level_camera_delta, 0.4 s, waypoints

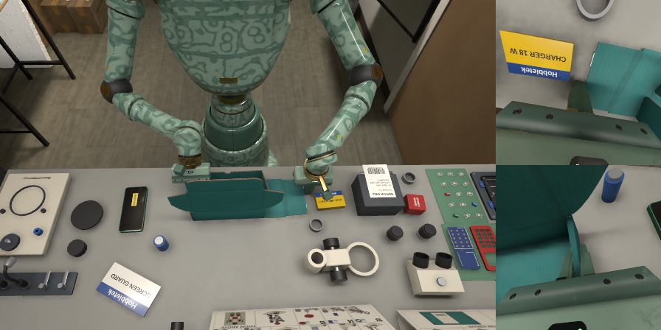R -169 874 402, 2 75 -66, -100 -1 -5, 8. L 190 891 451, 0 100 0, -100 0 -4, 0. Base. Camera 1683, 0 85 52, 100 0 0

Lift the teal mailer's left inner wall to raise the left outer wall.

R500501500499500502496 L490481500499500513501 B500500500
